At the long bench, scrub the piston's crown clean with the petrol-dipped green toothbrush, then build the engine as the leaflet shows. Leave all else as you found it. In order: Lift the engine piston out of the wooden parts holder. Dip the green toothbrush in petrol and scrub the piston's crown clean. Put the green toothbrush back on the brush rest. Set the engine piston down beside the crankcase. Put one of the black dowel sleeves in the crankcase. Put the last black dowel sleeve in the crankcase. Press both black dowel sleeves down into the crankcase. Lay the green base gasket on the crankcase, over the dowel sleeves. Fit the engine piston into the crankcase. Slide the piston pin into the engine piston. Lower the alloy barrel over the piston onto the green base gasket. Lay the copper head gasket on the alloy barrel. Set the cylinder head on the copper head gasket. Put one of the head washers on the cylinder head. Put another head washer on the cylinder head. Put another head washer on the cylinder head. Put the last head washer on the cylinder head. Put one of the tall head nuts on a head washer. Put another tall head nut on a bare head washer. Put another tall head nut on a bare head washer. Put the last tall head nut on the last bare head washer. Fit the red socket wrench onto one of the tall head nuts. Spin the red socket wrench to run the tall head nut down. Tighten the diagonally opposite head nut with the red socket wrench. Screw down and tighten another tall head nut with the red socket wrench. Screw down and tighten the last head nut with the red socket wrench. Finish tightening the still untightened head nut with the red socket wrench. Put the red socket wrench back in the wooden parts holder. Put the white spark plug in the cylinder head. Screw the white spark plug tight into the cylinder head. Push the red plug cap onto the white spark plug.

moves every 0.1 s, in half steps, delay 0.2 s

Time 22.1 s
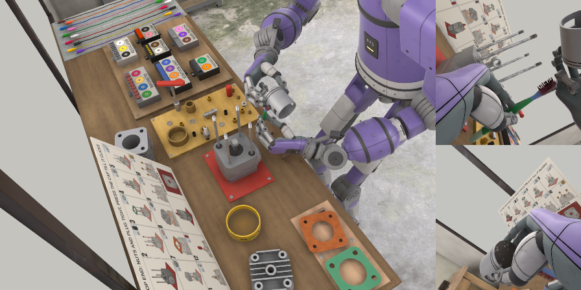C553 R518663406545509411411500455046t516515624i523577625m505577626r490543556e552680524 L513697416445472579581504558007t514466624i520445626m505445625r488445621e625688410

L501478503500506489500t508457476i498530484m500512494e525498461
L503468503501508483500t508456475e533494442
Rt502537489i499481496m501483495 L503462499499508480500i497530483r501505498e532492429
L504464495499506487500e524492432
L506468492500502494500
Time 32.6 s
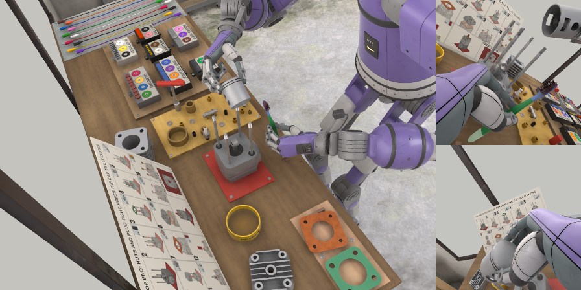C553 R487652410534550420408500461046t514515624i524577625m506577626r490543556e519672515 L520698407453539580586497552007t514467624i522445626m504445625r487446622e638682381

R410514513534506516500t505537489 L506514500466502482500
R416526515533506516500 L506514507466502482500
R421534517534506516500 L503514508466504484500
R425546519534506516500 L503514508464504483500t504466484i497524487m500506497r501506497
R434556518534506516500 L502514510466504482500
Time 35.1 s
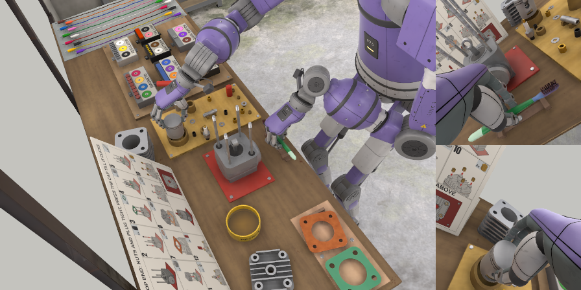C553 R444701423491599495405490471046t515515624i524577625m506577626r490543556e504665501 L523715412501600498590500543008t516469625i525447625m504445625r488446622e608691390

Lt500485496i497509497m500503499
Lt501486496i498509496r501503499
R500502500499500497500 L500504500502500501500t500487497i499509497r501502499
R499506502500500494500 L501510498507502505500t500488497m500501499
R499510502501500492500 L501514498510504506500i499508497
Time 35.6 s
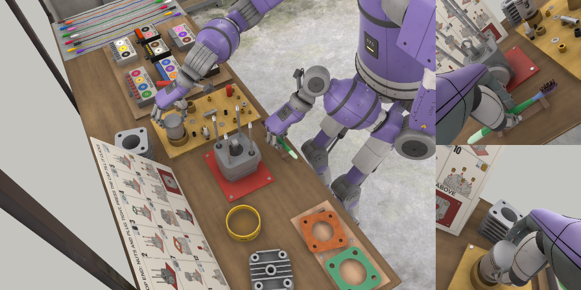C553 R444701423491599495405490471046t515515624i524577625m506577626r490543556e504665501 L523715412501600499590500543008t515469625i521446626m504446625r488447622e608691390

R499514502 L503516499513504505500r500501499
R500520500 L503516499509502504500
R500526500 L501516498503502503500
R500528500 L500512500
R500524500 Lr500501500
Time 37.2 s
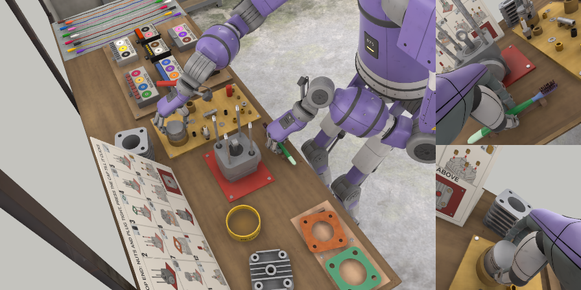C553 R444709424495600496405494471046t515515624i524577625m506577626r490543556e506667500 L523720412496600507592501540013t515471626i521443626m504444625r488445622e614690386

Li500489499m500490500r500490500
Lt500503499r500490500
hold
Lt501499500
hold
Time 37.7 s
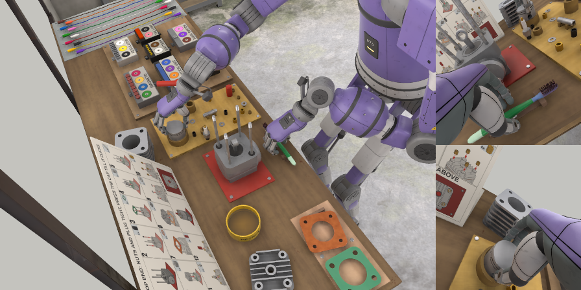C553 R444709424495600496405494471046t515515624i524577625m506577626r490543556e506667500 L523720412496600507592501540029t514476625i521432625m504432625r487432622e614690386

R500492500
R500478500
R500462500 L500494500
R500454500 L500482500
R514456508500492500500 L501470498502500501500
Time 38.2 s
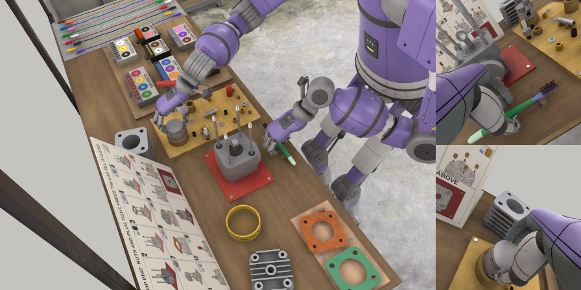C553 R444705424495600496405494471046t515515624i524577625m506577626r490543556e505666500 L523720412496600507592501540029t515475625i521431625m504432625r487431622e614690386

R536466523500480500500e501480555 L501464498
R553482539499470502500 L502458486506506500500
R565498546499466502500 L504450465514514504500
R571510549499464502500 L504446439519522506500e512478414
R573514548499464502500 L505448415523526507500
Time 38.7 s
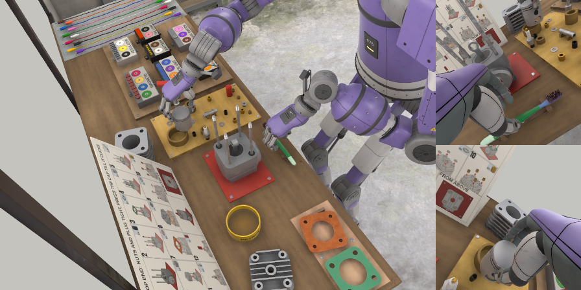C553 R455698431494600494412492453046t515515624i524577625m506577626r490543556e507661515 L523710408496599512593500536029t515475625i521431625m504432625r487431622e613689382

R570518546499464502500 L502456406525528508500
R569522548499464502500 L498460400527528509500
R565526546499466502500 L492466399527526509500
R562532543499466502500 L484468398527526509500
R549534533499472502500 L476468401525528508500
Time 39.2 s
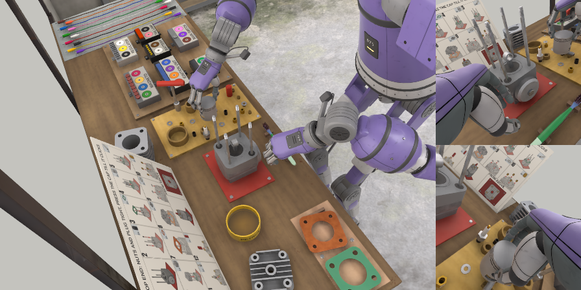C553 R474703444494599492433490427046t515515624i524577625m506577626r490543556e516650537 L523698384494593535599502511029t515475625i521431625m504432625r487431622e620675353

R531534524500480500500 L465466401527528509500e465464453
R519538517503488497500 L454468412527526509500
Rt504535490m500480494 L442468426525524508500
L446470447519520506500
Rt504530491 L461476464515516506500
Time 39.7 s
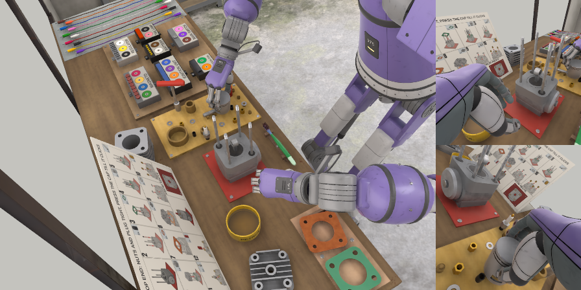C553 R482709448494599490446488416041t514521623i524577625m506576625r490543556e519644543 L513688360498582557599510488029t515475625i521431625m504432625r487431622e608666341

L478486480507510503500
hold
L498500499500500500500
hold
hold
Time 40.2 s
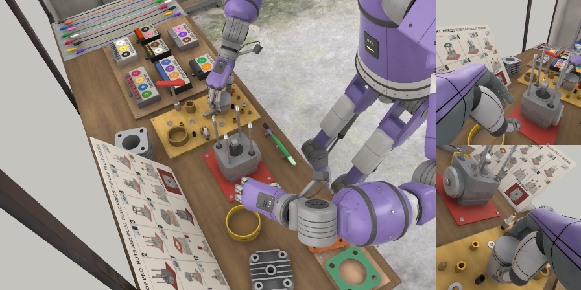C553 R482709448494599490446488416041t514520623i524577625m506576625r490543556e519644543 L507685355501578563597514481029t515475625i521431625m504432625r487431622e599665340

hold
R502504510501506498500
R509504519503512499500
R519504527503520499500
R524504531501524498500
R521502524500520500500e514488514
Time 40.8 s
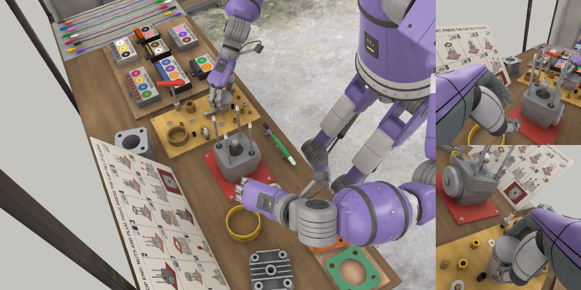C553 R483710451494599491442489419041t515520623i524577625m506576625r490543556e521643545 L507685355501578563597514481029t515475625i521431625m504432625r487431622e599665340

R514504514502514501500
R506504507500508500500
hold
hold
hold
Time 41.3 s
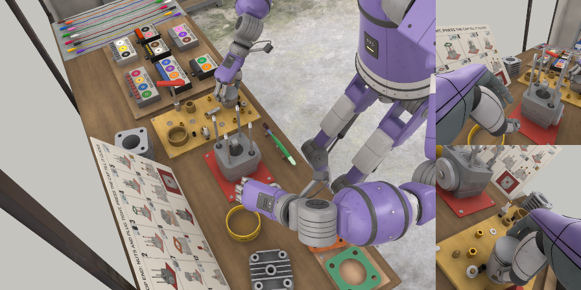C553 R487711456493599492431489428041t515520623i524577625m506576625r490543556e524641547 L507685355501578563597514481029t515475625i521431625m504432625r487431622e599665340

R504500500500492500500
R506498500500486500500
R509496504502478501500
R514496504500470500500
R517496505500466500500
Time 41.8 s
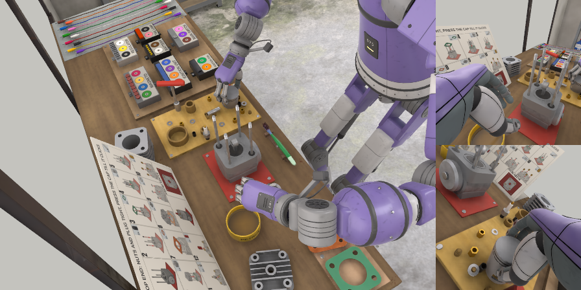C553 R488710456493599491437489423041t515520623i524577625m506576625r490543556e523638548 L507685355501578563597514481029t515475625i521431625m504432625r487431622e599665340

R516496504500468500500
R514500502500476500500
R510504502498484499500
R506504500499492497500
hold
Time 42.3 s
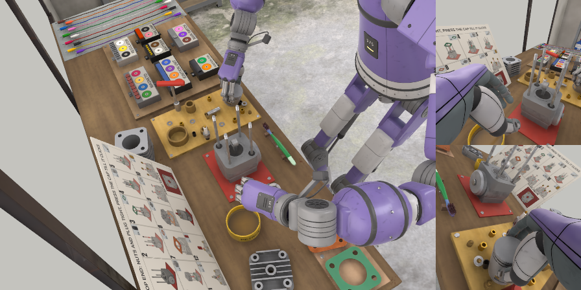C553 R491710457494599490459489409040t512521623i524577625m506576625r490543556e521632549 L507685355501578563597514481029t515475625i521431625m504432625r487431622e599665340

R503502499501500498500
hold
hold
Rt508530491i498480495
R505502498
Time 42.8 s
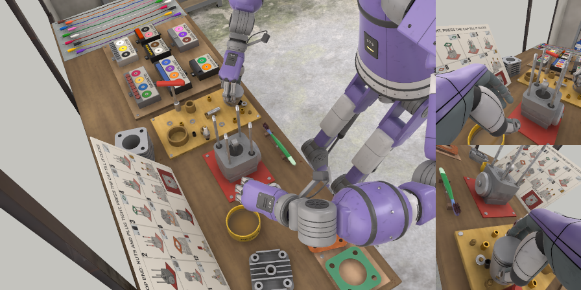C553 R491710457495599490462489408040t512521623i524577625m506576625r490543556e520632548 L507685355501578563597514481029t515475625i521431625m504432625r487431622e599665340

R513510499
R524520499
R527532498
R526542500499502497500t510528492m500487495
R524548499t509529492i498482496
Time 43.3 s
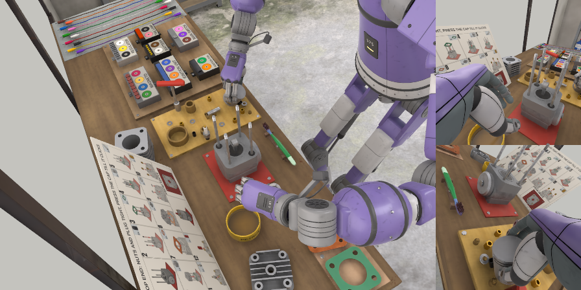C553 R493711457494599490462488408037t510522622i524577625m506574625r490543556e521633549 L507685355501578563597514481029t515475625i521431625m504432625r487431622e599665340

R520554499
R515554500
R496500498500500500500t515525495 L496502498
hold
hold
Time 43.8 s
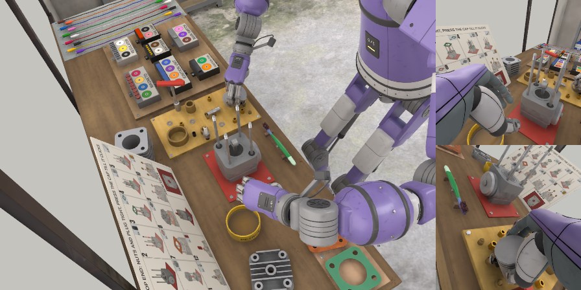C553 R495713456492599490462487409036t501526620i524576625m506577624r490543556e522634549 L508685355501578563597514481029t515475625i521431625m504432625r487431622e599665340

R504506502t508527493m499485496
hold
Rt507527493
R501504503
R500494500t506526493
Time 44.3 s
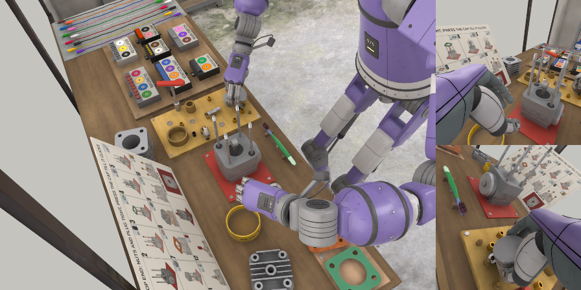C553 R494712456491599489462486408037t506524622i524577625m506576625r490543556e522634549 L507685355501578563597514481029t515475625i521431625m504432625r487431622e599665340

R500482500
R497470497
R499466493
R500460485
R502456479t505526493i499482496
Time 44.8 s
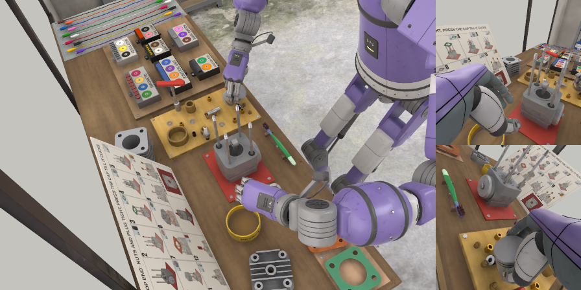C553 R494708456492599489462487409037t506524622i524577625m506576625r490543556e521631549 L507685355501578563597514481029t515475625i521431625m504432625r487431622e599665340

R501458477
R501468481
R502482490
hold
R500500500t506525493m500484494
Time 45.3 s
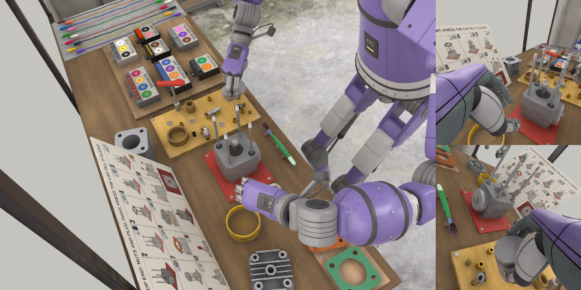C553 R494698451492599489462487409036t504525621i525577625m506576625r490543556e520630548 L507685355501578563597514481029t515475625i521431625m504432625r487431622e599665340

hold
R501500498499500497500
R502504490497500492500
R506510481495500485500
R510516470493500475500
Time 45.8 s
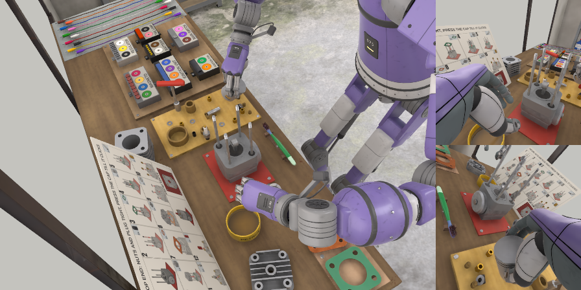C553 R495698450494599488462487409036t503525621i526576625m507576625r490543556e519631548 L507685355501578563597514481029t515475625i521431625m504432625r487431622e599665340

R514518460490502468500
R516518455489502465500
R515518454489500465500
R515522454489500463500
R515524454489502463500
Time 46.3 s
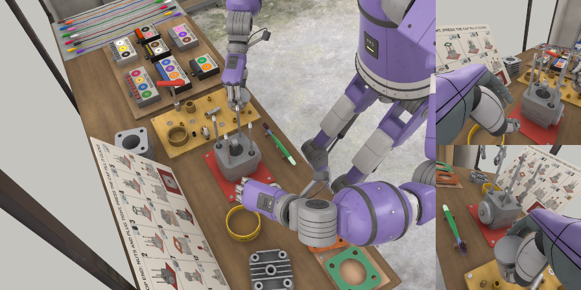C553 R499703440519596480458490410036t503525621i526576625m507576625r490543556e516643541 L507685355501578562597514481029t515475625i521431625m504432625r487431622e599665340

R515528459489502465500
R513532464488500467500
R507530477492500473500
R503524488495502481500
R502514496
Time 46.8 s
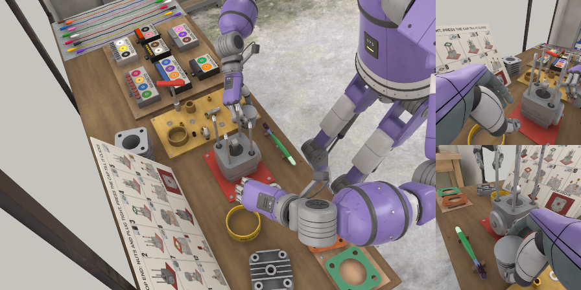C553 R504710429549582471455495411036t503525621i526576625m507576625r490543556e515655532 L507685355501578562597514481029t515475625i521431625m504432625r487431622e599665340

R500504500499500497500
hold
R500500500
R502502501t506522495i497485498m499485495
R504508500t505516497i497488498m500488496
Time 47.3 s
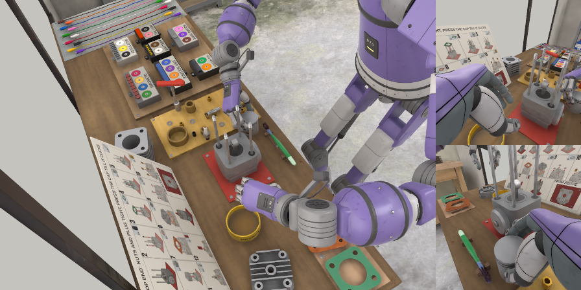C553 R504712428554578469455497411036t503525621i526576625m507576625r490543556e515657531 L507685355501578563597514481029t515475625i521431625m504432625r487431622e599665340

R504514500t504512499i498490499m500490497
R504516500t504509499i498491499m500491497
R502512501t504508500i499493499m500493498
R500510500t505507500i499495499m500495498
Rt505507500
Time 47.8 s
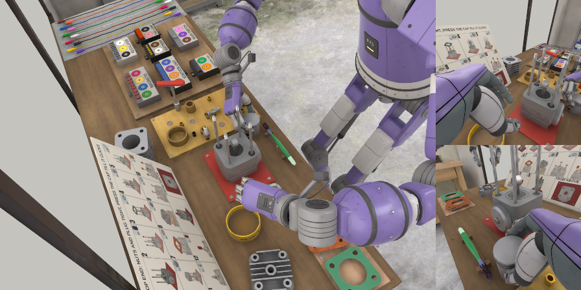C553 R505715428554578469455496411037t503523622i525576626m507575625r490543556e516658530 L507685355501578563597514481029t515475625i521431625m504432625r487431622e599665340

Rt505507500i498496499m499497499
Rt505506500
Rt503505500i499497500m499498500
Rt500502500i500498500m500499500
Rt499500500i501500500m500501500
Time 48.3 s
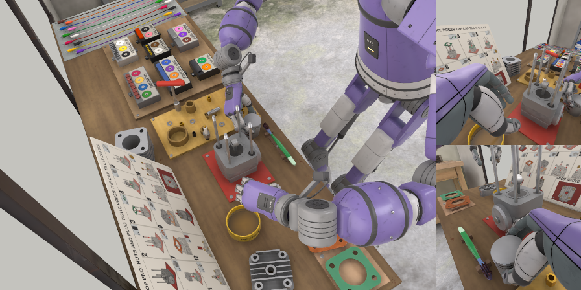C553 R505715427554578469455496411039t506521623i525577625m508575624r490543556e516659530 L507685355501578563597514481029t515475625i521431625m504432625r487431622e599665340

Rt499499500
Rt499498500i500501500m500502500
Rt499498500i500502500m500503501
Rt501493500i499506500m500507501r500499501
Rt506486501i499510500m499514501r500499505
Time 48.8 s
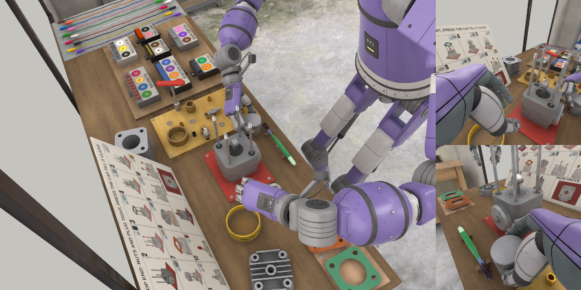C553 R505715428554578469455496411044t504519623i526579626m508577624r490543556e516659530 L507685355501578563597514481029t515475625i521431625m504432625r487431622e599665340

Rt509486501m498513500r500497507
Rt508492501i499504500m499506500r500498507
Rm499500500r500499505
Rm500498500
Rt501501500
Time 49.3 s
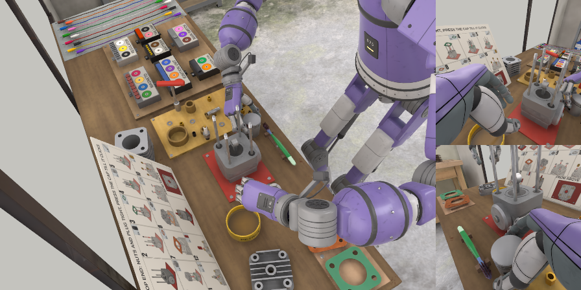C553 R505716428554578469455497411069t514505624i524588626m507590625r490540564e516659530 L507685355501578563597514481029t515475625i521431625m504432625r487431622e599665340

hold
hold
hold
Rr500500501
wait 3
R499498502
R496486505
R491472505
R486460507
R485454509
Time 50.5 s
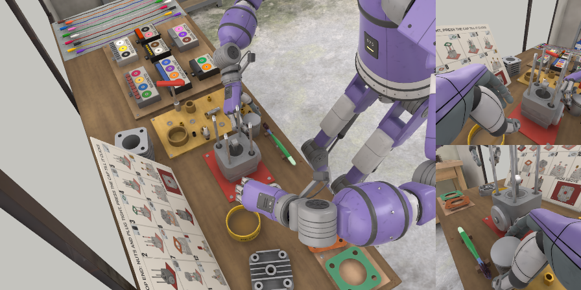C553 R504713428554578469455497411067t514506624i524588626m507589625r490541566e516657531 L507685355501578563597514481029t515475625i521431625m504432625r487431622e599665340

R486458507
R490468504e491478507
R495482502
hold
hold
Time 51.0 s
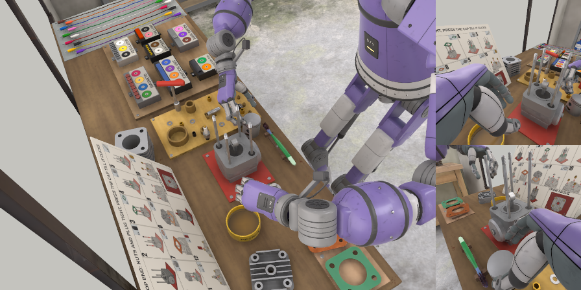C553 R501703430554579469454497411067t514506624i524588626m507589625r490541566e514651533 L507685355501578563597514481029t515475625i521431625m504432625r487431622e599665340

hold
R486500498500496506500t501504500i499498499m500497500
R469498496500490511500t501510500i499493499m500492500
R451494493501482518500t500513500i500488500m500488500
R440492493503476523500t500512500i500487500m500488500
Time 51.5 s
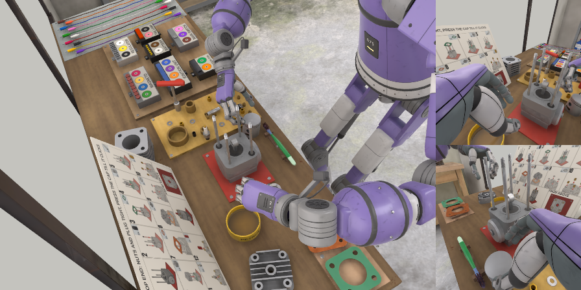C553 R498703430552580471458495410061t515509624i524585625m507586625r490541566e513652532 L507685355501578563597514481029t515475625i521431625m504432625r487431622e599665340

R435490490502474527500t500510500i500488500m500488500
R433488490502474527500t500509500i500488500m500488500
R432488491502474527500t500509500i500490500m500490500
R434490492502476527500t500507500i500496500m500495500
R432494491502476527500t500502500i500498500m500497500
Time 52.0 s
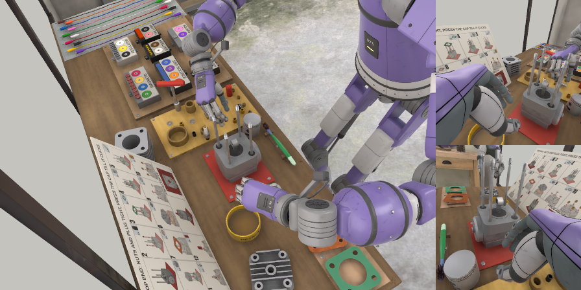C553 R480701428537591483482489402025t515526624i524566625m507566625r490541566e505654521 L507685355501578562597514481029t515475625i521431625m504432625r487431622e599665340

R434498492502474527500i500501500m499500500
R435504490502474527500t500502499i500497499m500497499r500500499
R437510491504476528500t500501500i500499500m500499500r501500500
R447526493504476528500t500502500m500499500
R457540495502476527500t500505499i500498500m500498499r500500498
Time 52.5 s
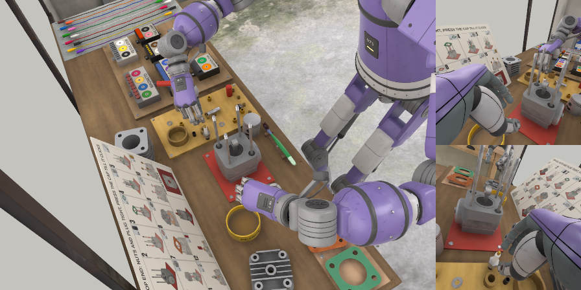C553 R462702426517598491508490401018t515530624i524563625m506563625r490541566e498653508 L507685355501578562597514481029t515475625i521431625m504432625r487431622e599665340

R476540496502480520500t500500501i500500501m500501500r500499500
R489532500500486515500t500501500i500499500m500499500
R496518498t500498501i500501500m500501501r500500501
hold
R500500500502500501500
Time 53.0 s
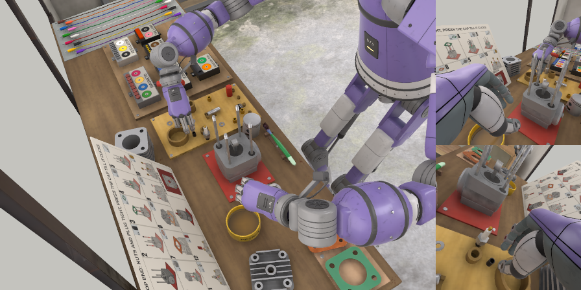C553 R455710425502600494524493403016t515531624i524562625m506562625r490540566e497655501 L507685355501578563597514481029t515475625i521431625m504432625r487431622e599665340

hold
hold
R507510503
R513520505e505504513
R513532505e507508509
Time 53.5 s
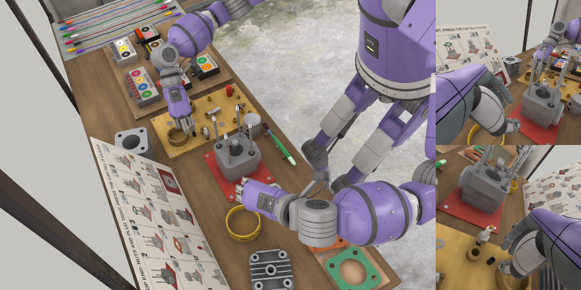C553 R455711425502600494525494403017t515530625i524563625m506563625r490540566e497655501 L507685355501578563597514481029t515475625i521431625m504432625r487431622e599665340

R507536503e509512499
R506532500e507512494
R503522499
R500514500
hold
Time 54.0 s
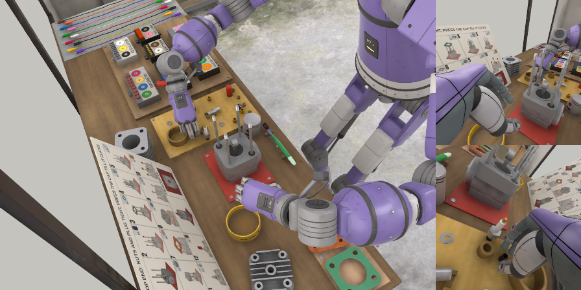C553 R457719426502600494524494403017t515530625i524563625m506563625r490540566e499657501 L507685355501578563597514481029t515475625i521431625m504432625r487431622e599665340

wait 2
Rt500506500i500496500m500495500
hold
Rt500506500i500495500m500495500
Rt500505500i500495500m500495500
Rt500505500i500495500m500495500
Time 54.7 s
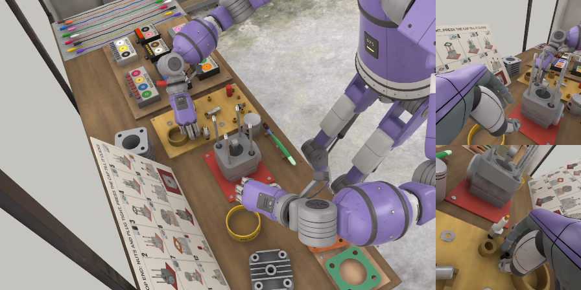C553 R457719426502600494525494403009t515535625i524560625m506559625r490540566e499658501 L507685355501578563597514481029t515475625i521431625m504432625r487431622e599665340

Rt500501500i500495500m500497500
Rt500504498i499499499m500498499
Rt501510496i499497498m500497497r500500498
Rt501515495i499496498m500495497r500500497
Ri499494498r500500497
